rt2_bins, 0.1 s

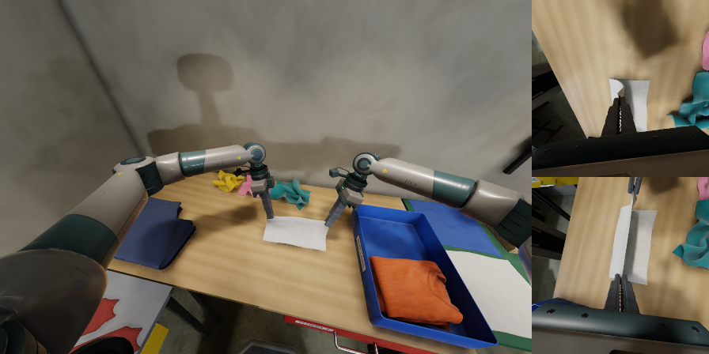R 573 -157 104, -27 28 -92, 96 0 -28, 3. L 574 68 104, -27 -28 -92, 96 -1 -28, 3. Base. Camera 141 13 678, 75 13 -65, 16 -99 0

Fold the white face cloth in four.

0 133 128 123 128 134 128 244 133 128 123 128 134 128 245 128 128 128
